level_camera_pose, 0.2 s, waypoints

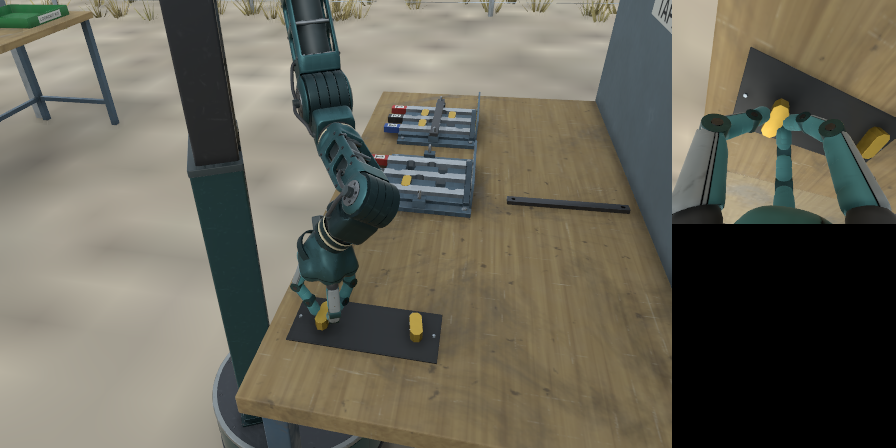R -36 617 645, 0 100 0, 94 0 -34, 13, tips 0 -27 152, 7 4 149, -8 5 147. Base. Camera 651, -2 56 83, 100 4 0
R491654411500600500594500466013t500500500i500500500m500500500 B500500500

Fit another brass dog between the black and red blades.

R491651411500600500594500466000t500521491i486488489m503497498
